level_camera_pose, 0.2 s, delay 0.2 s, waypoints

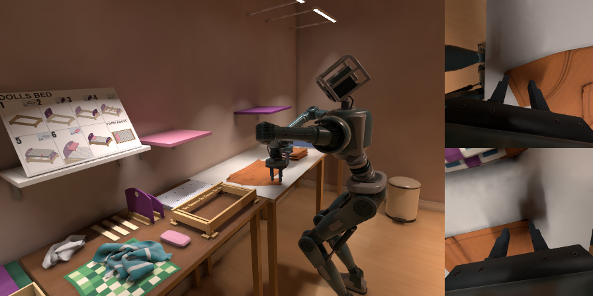R 397 555 1654, 0 100 -1, 80 -1 -60, 40. L 276 553 1349, 1 100 -1, -78 1 63, 40. Base. Camera 1362, -2 25 97, 100 7 0
R599639663500600499580499440040 L569638587501600499422501563040 B500500500

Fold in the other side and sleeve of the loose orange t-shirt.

R599642663500600500580500440040 L569642587501600499422501563040
